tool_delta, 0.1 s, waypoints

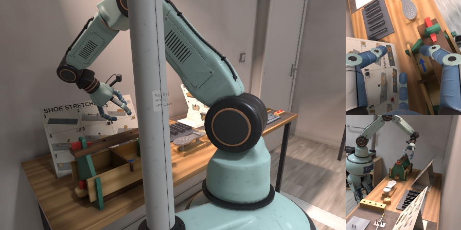R -209 251 858, 52 73 45, -5 55 -84, 70, tips 0 -43 147, 37 21 147, -37 21 146. Base. Camera 510, 0 30 95, 100 1 0

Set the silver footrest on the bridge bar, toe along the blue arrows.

R532464574485491524499t500500500i500500500m500500500 B500500500
